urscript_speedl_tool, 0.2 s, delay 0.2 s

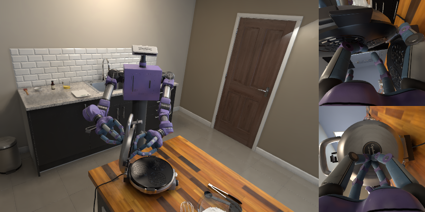R -153 626 919, 76 26 -59, 29 68 67, 5, tips 0 -14 178, 11 -2 178, -1 10 178, -12 -2 178. L -47 693 915, -59 17 -79, -44 75 49, 195, tips 0 108 180, 29 0 177, 0 -118 175, -4 4 174. Camera 873, 4 40 92, 99 -10 0

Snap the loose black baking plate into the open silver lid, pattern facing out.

speedl(in_tool([0.000, 0.000, -0.001, 0.00, 0.00, 0.00]), a=5) # right
rq_move(255) # right
set_thumb([0.000, 0.000, 0.000]) # right
set_index([0.000, 0.000, 0.000]) # right
set_middle([0.000, 0.000, 0.000]) # right
set_ring([0.000, 0.000, 0.000]) # right
speedl(in_tool([0.000, 0.000, 0.000, 0.00, 0.00, 0.00]), a=5) # left
rq_move(0) # left
set_thumb([0.000, 0.000, 0.000]) # left
set_index([-0.008, 0.000, -0.001]) # left
set_middle([0.000, 0.000, 0.000]) # left
set_ring([0.000, 0.000, 0.000]) # left
